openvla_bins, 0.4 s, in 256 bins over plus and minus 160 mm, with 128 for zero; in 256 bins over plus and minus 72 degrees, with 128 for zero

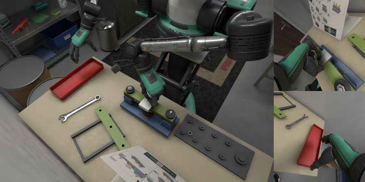R -259 -182 876, 4 60 80, -74 55 -38, 96, tips 15 -12 123, 21 106 124, 4 106 125, -13 107 122, -28 104 102. L 53 38 700, 3 60 80, -59 -64 49, 5, tips 19 -32 107, 22 -60 109, 7 -45 63, -10 -43 56, -22 -42 51. Base. Camera 1542, -3 -60 -80

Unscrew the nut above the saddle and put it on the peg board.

128 128 128 128 128 128 255 128 128 128 128 128 128 128 128 128 128 128 128 128 128 128 128 130 127 130 160 171 32 128 133 128 128 122 128 128 128 129 128 128 130 128 128 129 128 128 128
